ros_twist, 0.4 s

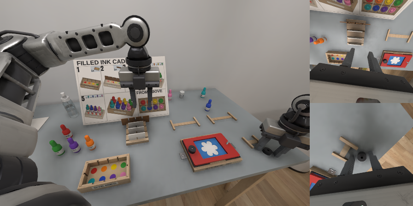R 525 -213 14, 0 0 -100, -3 -100 0, 42. L 369 230 172, 0 1 -100, 52 -86 -1, 40. Base. Head 29 35. Camera 117 42 396, 72 39 -58, 48 -88 0

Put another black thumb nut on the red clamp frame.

right_twist: {linear: {x: 0.000, y: 0.000, z: 0.000}, angular: {x: -0.01, y: 0.02, z: 0.00}}
right_gripper: {position: 0.002}
left_twist: {linear: {x: 0.000, y: 0.000, z: 0.000}, angular: {x: 0.00, y: 0.00, z: 0.00}}
left_gripper: {position: 0.040}
cmd_vel: {linear: {x: 0.000, y: 0.000}, angular: {z: 0.000}}
head: {pan: 0.00, tilt: 0.00}
